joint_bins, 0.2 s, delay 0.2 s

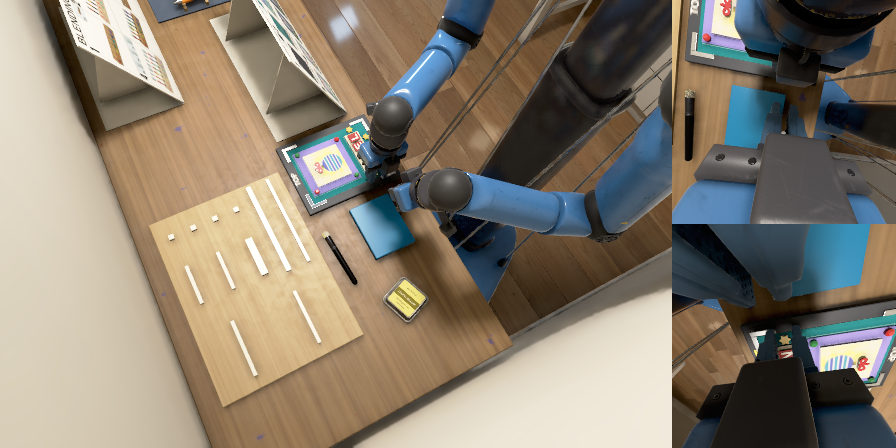R joints -30 -16 121 0 -105 -60, 298 -87 29, 0 0 -100, 100 1 0, 24. L joints -28 -16 126 24 -95 -56, 297 -4 81, 0 -47 -88, -100 -1 0, 12. Torso joints 721. Base. Camera 686 328 1022, -23 -32 -92, -89 45 6

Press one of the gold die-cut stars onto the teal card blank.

128 128 128 128 127 128 21 128 128 128 128 128 128 32 128 128 128 128
